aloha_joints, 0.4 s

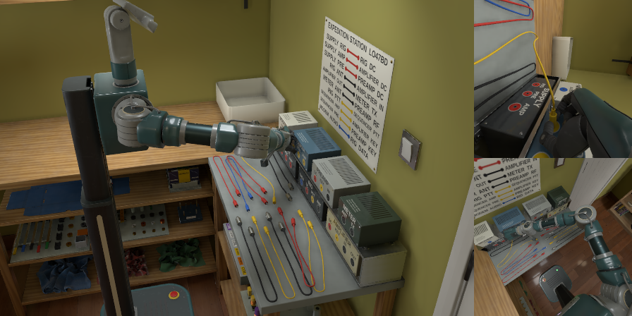R joints 86 24 -115 84 13 -2 14, 650 93 133, 77 22 -60, -24 97 5, 0, tips 26 37 105, 18 57 108, 6 45 63, -10 43 56, -22 42 51. Torso joints 729. Base. Camera 72 -1411 1031, 19 84 -51, 97 -23 -1
[1.509, 0.422, -2.006, 1.464, 0.219, -0.036, 0.252, 0.00, 0.026, 0.037, 0.105, 0.018, 0.057, 0.108, 0.006, 0.045, 0.063, -0.010, 0.043, 0.056, -0.022, 0.042, 0.051, 0.729, 0.000, 0.000, 0.000]

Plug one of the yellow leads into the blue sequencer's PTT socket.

[1.506, 0.424, -2.000, 1.456, 0.217, -0.041, 0.248, 0.00, 0.025, 0.037, 0.105, 0.018, 0.056, 0.108, 0.006, 0.045, 0.063, -0.010, 0.043, 0.056, -0.022, 0.042, 0.051, 0.729, 0.000, 0.000, 0.000]
